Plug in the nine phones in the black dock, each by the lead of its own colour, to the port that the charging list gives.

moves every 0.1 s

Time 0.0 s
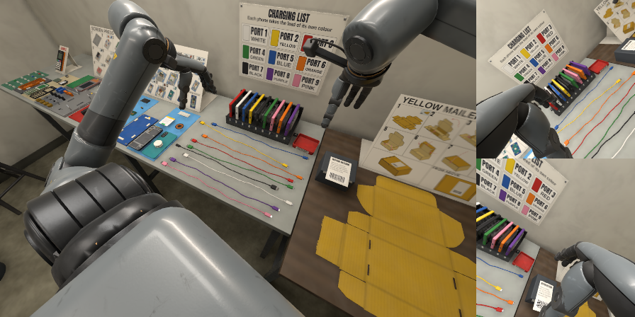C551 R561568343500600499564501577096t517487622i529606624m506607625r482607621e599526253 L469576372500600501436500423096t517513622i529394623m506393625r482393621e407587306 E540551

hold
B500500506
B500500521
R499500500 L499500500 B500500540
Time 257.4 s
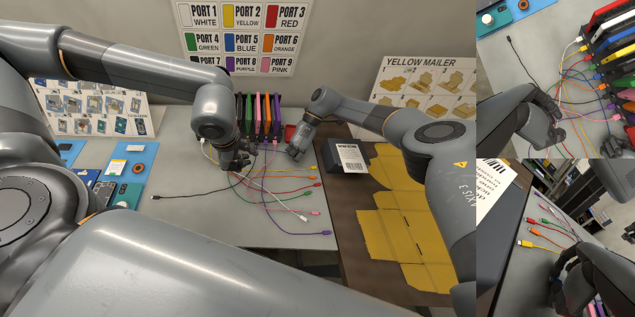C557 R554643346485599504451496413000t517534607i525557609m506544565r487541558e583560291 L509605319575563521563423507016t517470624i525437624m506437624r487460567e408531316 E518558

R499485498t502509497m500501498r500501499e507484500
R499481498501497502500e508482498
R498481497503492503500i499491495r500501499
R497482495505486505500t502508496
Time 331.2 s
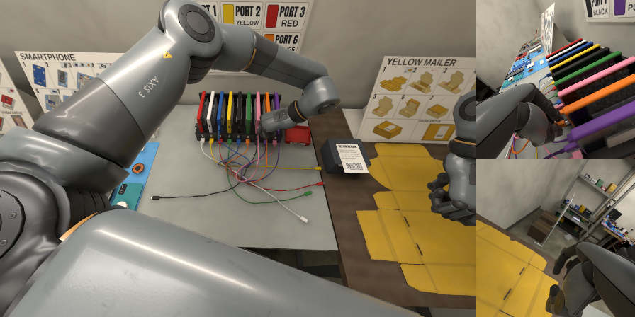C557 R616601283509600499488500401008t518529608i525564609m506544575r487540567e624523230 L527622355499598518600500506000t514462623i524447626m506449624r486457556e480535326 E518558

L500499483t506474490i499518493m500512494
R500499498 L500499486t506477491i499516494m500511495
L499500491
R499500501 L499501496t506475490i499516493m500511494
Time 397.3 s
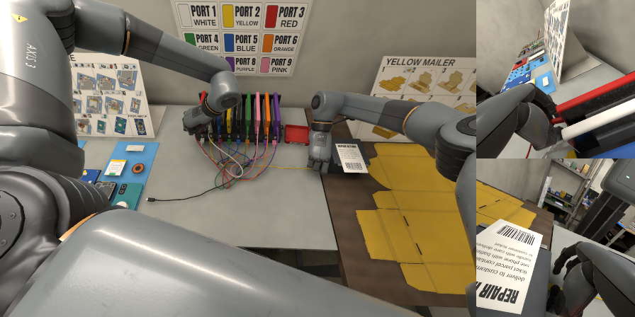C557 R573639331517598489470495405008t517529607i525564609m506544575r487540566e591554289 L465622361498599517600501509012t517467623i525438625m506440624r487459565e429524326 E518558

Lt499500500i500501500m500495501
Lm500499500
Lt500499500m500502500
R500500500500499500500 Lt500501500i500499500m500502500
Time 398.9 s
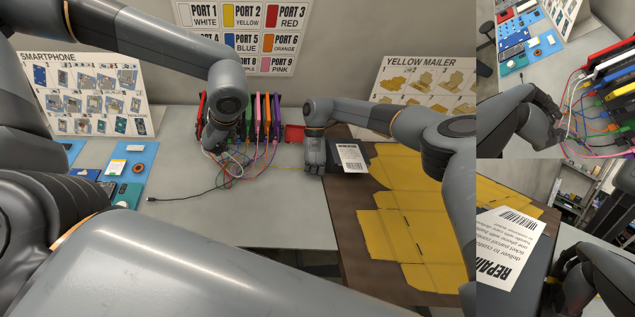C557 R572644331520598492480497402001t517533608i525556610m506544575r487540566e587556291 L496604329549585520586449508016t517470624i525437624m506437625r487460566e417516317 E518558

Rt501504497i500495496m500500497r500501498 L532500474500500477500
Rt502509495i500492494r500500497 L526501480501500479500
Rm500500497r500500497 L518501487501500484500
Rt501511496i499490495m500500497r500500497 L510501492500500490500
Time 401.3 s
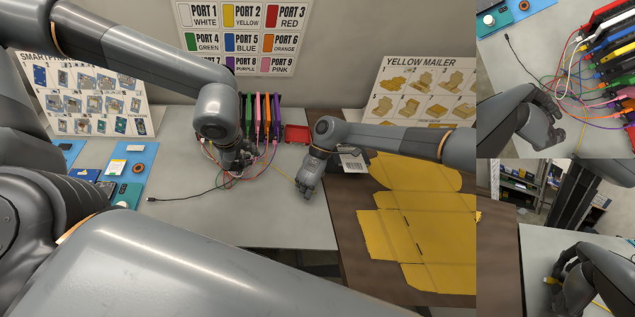C557 R561644309514598484434497425001t517532607i525555609m506545564r486543556e606552278 L509604319574564520564424506016t517470624i525437624m506437625r487460566e413519316 E518558

Rt500498500i500503500
Rt500497500i500503500
Rt500493502i501507500m500500502r500499502
Rt500492501i500507500m500499505r500499505
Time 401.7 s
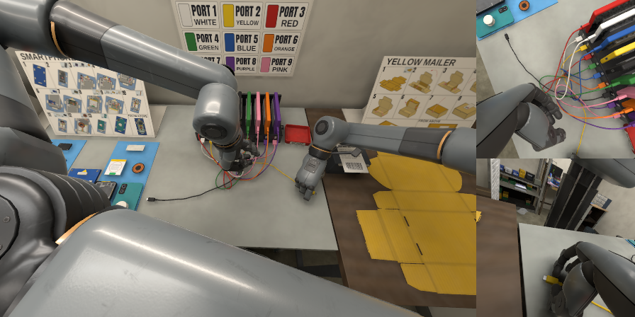C557 R561645308514598483434497425006t517530607i525560609m506545564r486542556e606552278 L509604319574564520564424506016t517470624i525437624m506437625r487460566e414519316 E518558

Rm500498507r500497506
Rt500495501m500499507r500498506
Rt500500501i500499500m500500507r500499506
Rt501500500i500498499m500501504
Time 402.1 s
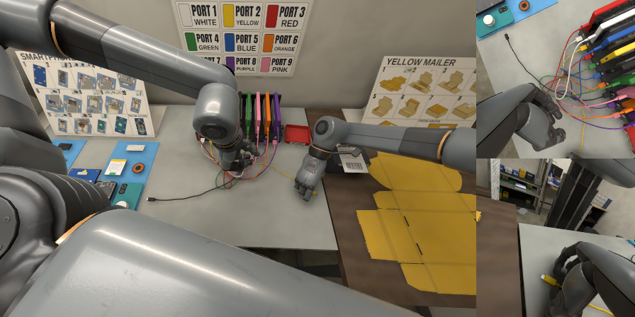C557 R561644308514598484434497425012t517525607i526565609m506543573r487540564e606552278 L509604319574564520564424506016t517470624i525437624m506437625r487460566e414519316 E518558

R501499500t501503500i500495498m500501500r500501501
R501497500t501508498i499492496m500500497r500500497
R500494500t501510497i500491496r500500497 L500500500
R500493500502501503500t500507498i499495498m500500497r500500497
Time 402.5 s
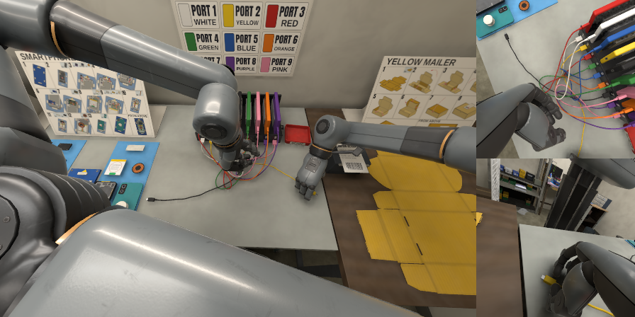C557 R561643308514598483434497425001t518532606i525557606m506544572r487540564e606551278 L509604319574564520564424506016t517470624i525437624m506437625r487460566e413519316 E518558

R501492500505502506500t499497502i500507503m500500503r500500503
R502492499510503511500
R503492498513504515500
R504493498515505516500
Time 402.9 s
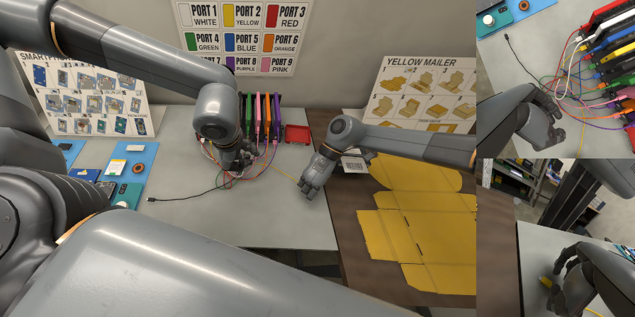C557 R561640309499600496432497427006t517530607i525563608m506544574r487540566e614549268 L509604319574564520564424506016t517470624i525437624m506437625r487460566e413519316 E518558

R503495498514505516500
R502497498510504512500
R502499499506502508500
R501499500503501504500
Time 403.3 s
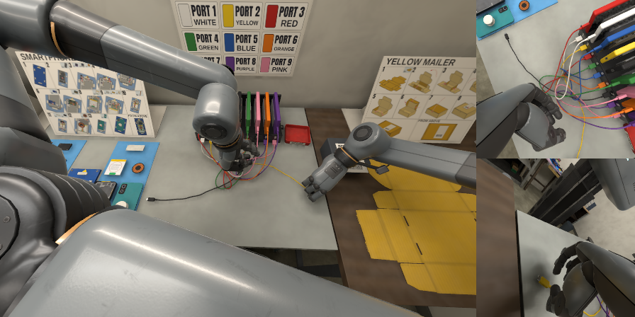C557 R562638309481597513428495431007t517530607i525563608m506544575r487540566e621550257 L509604319574564520564424506016t517470624i525437624m506437625r487460566e413519316 E518558

R500500500
hold
hold
R502503499500510500500
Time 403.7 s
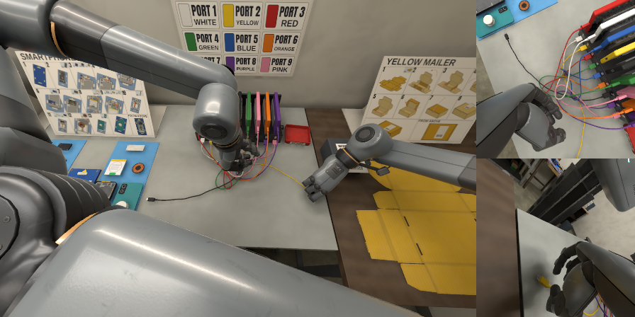C557 R562638309481597514427495432007t517530607i525563608m506544575r487540566e621550256 L509604319574564520564424506016t517470624i525437624m506437625r487460566e413519316 E518558

R503506497500518501500
R505510496501518501500
R505512496501513500500
R503511497500507500500
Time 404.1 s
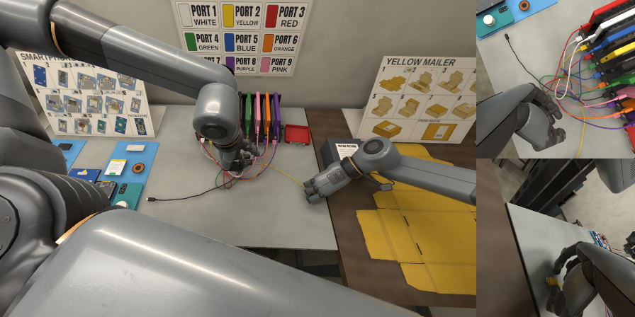C557 R564643307484597519413495451007t517530607i525563608m506544575r487540566e624551250 L509604319574564520564424506016t517470624i525437624m506437625r487460566e413519317 E518558

R501507499t500504500i500498500
R500503501t500506500i499496500
R500501500
Ri499496501
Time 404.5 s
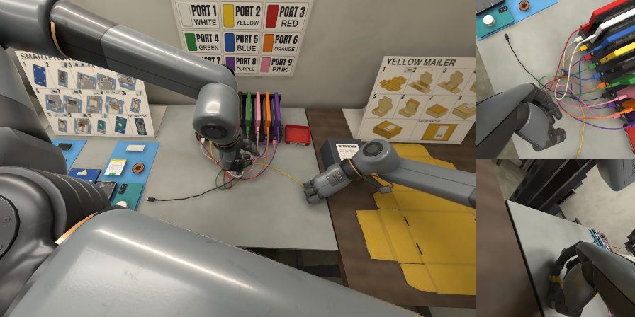C557 R564644307484597519413495451001t517535608i525560608m506544575r487540566e624552249 L509604319574564520564424506016t517470624i525437624m506437625r487460566e414519316 E518558

Rt500499500i499496501
Rt501500499i500498499m500500499
Rt501505497i499495497m500500497r500500497
Rt502510495i500493495
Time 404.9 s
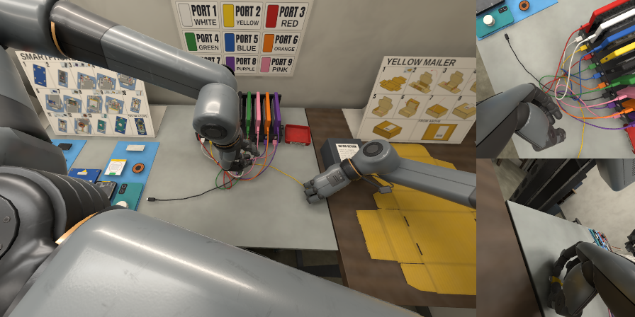C557 R564644307484597519413495451000t517534607i525558608m506544573r487540565e624552249 L509604319574564520564424506016t517470624i525437624m506437625r487460566e413519316 E518558

Rt501509496m500500497r500500497
Rt501510496i499491496m500500497r500500497
Rm500500497r500500497
Rm500500497r500500497
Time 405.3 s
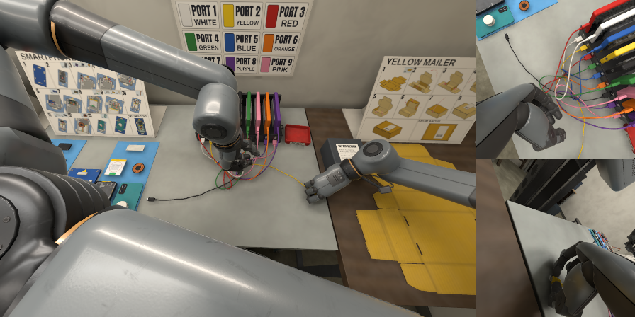C557 R564644307484597519413495451000t517535607i525558608m506544569r487540561e624552249 L509604319574564520564424506016t517470624i525437624m506437625r487460566e414519316 E518558

Ri499491495m500500497r500500497
hold
R500499500m500500497r500501498
R500496500
R500491500t501507497i499493496m500500497r500501499e500492501
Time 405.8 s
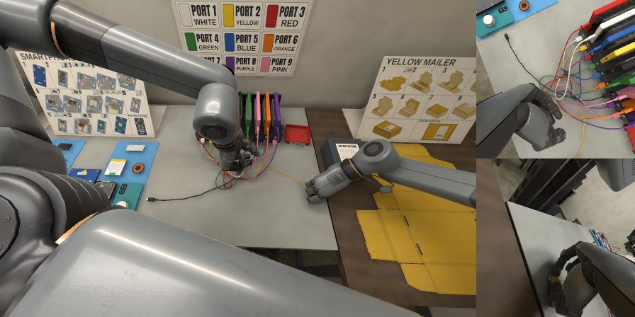C557 R564643307484597519413495451000t517535607i525558609m506544565r487541558e624551249 L509604319574564520564424506016t517470624i525437624m506437625r487460566e413519316 E518558

R499487501t501504499i500495498m500501498r500501499
R498484501501498501500t501503499i500496498r500501499
R497484500502494501500r500501499
R496484501505488502500m500500501
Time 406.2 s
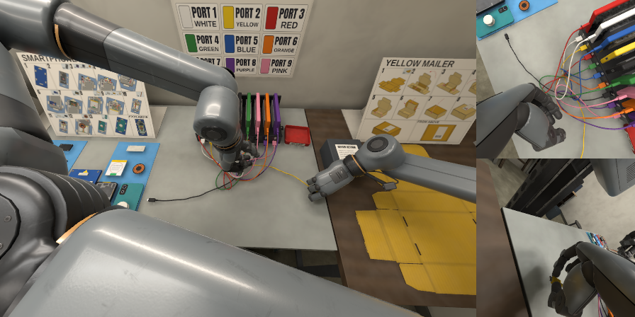C557 R563638307482596520415495448000t517535607i525558609m506545563r487542557e624548248 L509605319574564520564424507016t517470624i525437624m506437625r487460566e414519317 E518558

R496484501507482503500
R495484501508479504500
R494485501509478504500
R493486502509478504500t501505498i500495497
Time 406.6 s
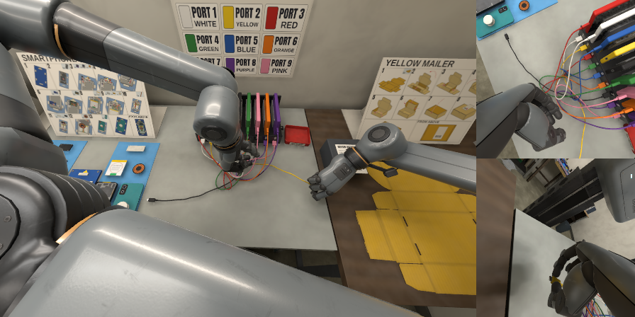C557 R561631308471592524434499425000t517535607i525558609m506545564r486542557e624547250 L509605319574564520564424506016t517470624i525437624m506437625r487460566e414519317 E518558

R492486503509478504500t501506498i500494497m500500499
R491487503509478504500t501507497
R491488503508477504500i499493496
R490488504508478504500t501508496i499492495
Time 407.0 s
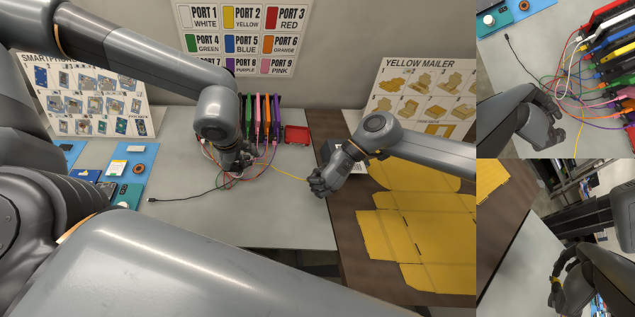C557 R557625309456587524462507408000t517535607i525558609m506545563r486542557e623547253 L509605319574564520564424506016t517470624i525437624m506437625r487460566e414519317 E518558

R489489504509478504500
R488490504509478504500t501509496i499491495
R487491504509478504500
R487491504509478504500e493496514 Le500500499
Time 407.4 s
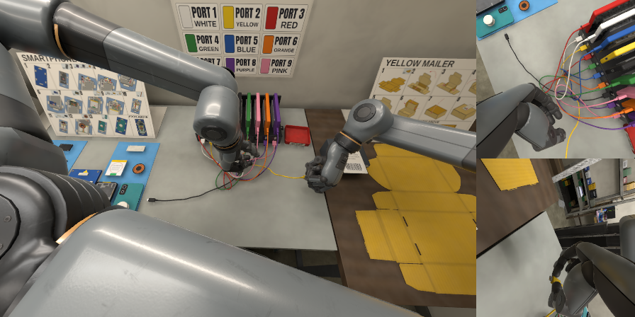C557 R551621311444580519494519402000t516535607i525558609m506545563r486542557e620547259 L509605319574564520564424506016t517470624i525437624m506437625r487460566e414519317 E518558

R487491505509478504500t502508497i499492495r500501500
R486492505509478504500i499491495
R486492505509478504500i499492496
R486493505509478504500t502505498i500494497
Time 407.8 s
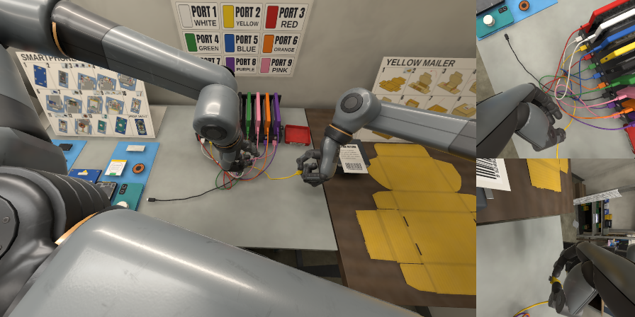C557 R545616313434574509524533409000t516535608i525557609m506545563r486543557e617545265 L509604319574564520564424506016t517470624i525437624m506437625r487460566e414519316 E518558

R485494505509478504500t502504498i500495497
R485494506509478504500i500496497
R485494506509478504500m500500501
R484495506509478504500r500499500
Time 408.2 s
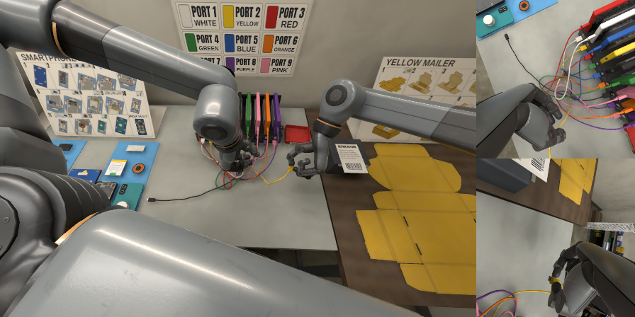C557 R538614315428570495550546427000t517535608i525557608m506545563r486543557e613545270 L509605319574564520564424506016t517470624i525437624m506437625r487460566e414519316 E518558

R484496507509478504500
R484497508509478504500
R484498508509478504500
R484498508509478504500e487497513
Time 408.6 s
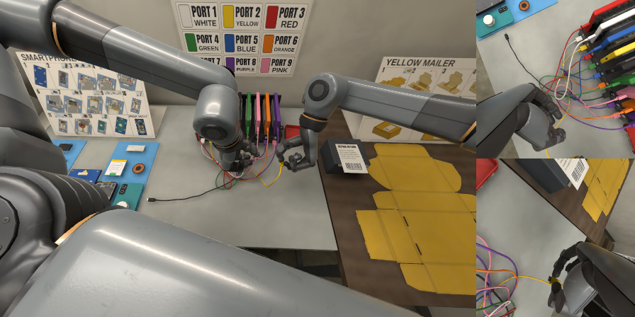C557 R531612317428566480567558454000t517535608i525557608m506545564r486542557e608546277 L509605319574564520564424506016t517470624i525437624m506437625r487460566e414519316 E518558

R484498509509479504500e488495512 L501500500
R484500509508482503500 L502500501499500501500
R485500509506486502500 L503500501499500502500
R486501509504492502500 L503501501500500502500
